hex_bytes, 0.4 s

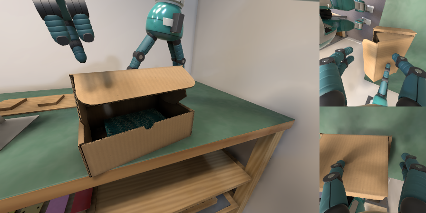R -6 66 322, -16 99 5, 81 11 57, 126, tips 0 -76 145, 12 73 146, -12 73 147. L -116 -6 193, 27 95 -14, -48 26 84, 90, tips 0 55 145, 12 -53 146, -12 -53 147. Base. Head -20 25. Camera 1060, 0 42 91, 100 0 0

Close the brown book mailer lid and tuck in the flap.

7F980580480080080000E8008127FB8008008008008008007E58268698008008004AB800800800800800800800800800800800800800800
